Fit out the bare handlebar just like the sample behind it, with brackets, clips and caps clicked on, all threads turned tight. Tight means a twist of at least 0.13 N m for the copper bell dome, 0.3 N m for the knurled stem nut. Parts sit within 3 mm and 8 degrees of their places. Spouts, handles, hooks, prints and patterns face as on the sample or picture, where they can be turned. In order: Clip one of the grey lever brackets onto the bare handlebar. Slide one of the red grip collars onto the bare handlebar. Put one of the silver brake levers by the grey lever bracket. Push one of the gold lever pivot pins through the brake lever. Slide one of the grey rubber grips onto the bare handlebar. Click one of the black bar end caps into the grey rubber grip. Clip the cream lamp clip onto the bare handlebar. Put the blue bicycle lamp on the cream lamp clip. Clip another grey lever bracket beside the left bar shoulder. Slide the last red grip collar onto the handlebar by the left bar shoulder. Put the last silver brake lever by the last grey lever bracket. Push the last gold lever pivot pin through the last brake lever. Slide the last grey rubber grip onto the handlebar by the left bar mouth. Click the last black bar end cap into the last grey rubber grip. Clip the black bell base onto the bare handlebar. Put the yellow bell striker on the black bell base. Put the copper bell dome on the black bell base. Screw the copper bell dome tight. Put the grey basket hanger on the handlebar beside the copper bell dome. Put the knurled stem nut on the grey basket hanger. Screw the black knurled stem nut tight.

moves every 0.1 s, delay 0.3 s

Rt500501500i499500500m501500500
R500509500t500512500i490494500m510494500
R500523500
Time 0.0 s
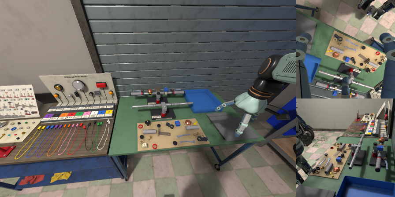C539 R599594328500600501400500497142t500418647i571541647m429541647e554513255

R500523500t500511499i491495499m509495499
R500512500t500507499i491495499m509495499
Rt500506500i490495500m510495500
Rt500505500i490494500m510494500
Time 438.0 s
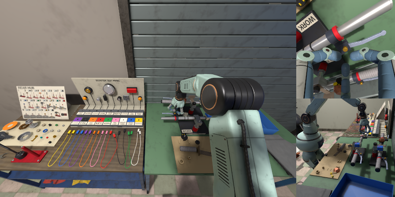C539 R553646391503599513449490585021t500482632i516509632m484510633e550543306

R501488492499490500500t500489501i509506500
R502503485498481500500t500496499
R503510482499477500500
R503510482499477500500t500500499
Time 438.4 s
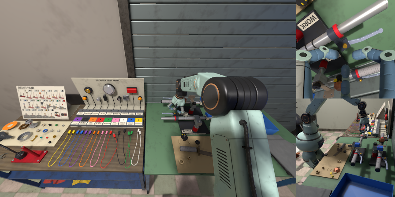C539 R553641391503599513448490585036t500473634i522513633m477513633e550541305

R503510480499477499500
R503510480499477499500
R502509480499477500500
R502510479499477500500
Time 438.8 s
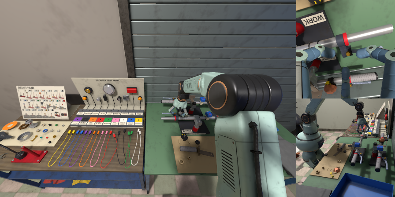C539 R554644384499599512424492565045t500469633i526516633m474515633e552538301

R502510479500477500500
R503509479500478499500
R503509478500478499500
R502508478500478500500
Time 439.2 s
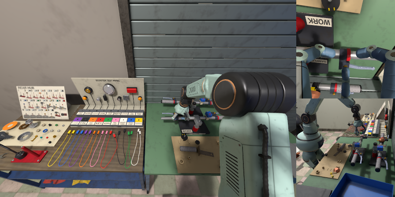C539 R555648375496599510407493535045t500469633i526516633m474515633e553535298

R502508477500478500500
R502508476500478499500
R503508477501478499500
R503508476501478499500
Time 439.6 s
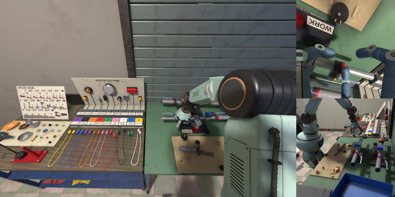C539 R556652367495599509400494507045t500469633i526516633m474515633e554532295

R502507475501478499500
R502506476501478499500
R502507476501478499500
R502507475500478499500
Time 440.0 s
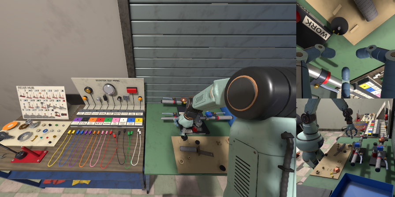C539 R557656355493599508405496469045t500469633i526516633m474515633e555529292

R502506474500479499500
R502506473501478499500
R502505474501478499500
R502506475501480499500
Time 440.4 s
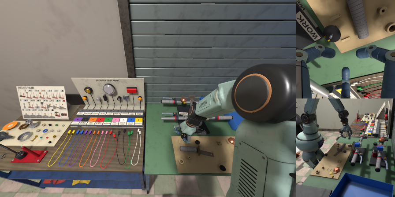C539 R558659344492599507420498440045t500469633i526516633m474515633e555527288

R501514484500488499500
R500521495
R499522501499500499500
R500519502
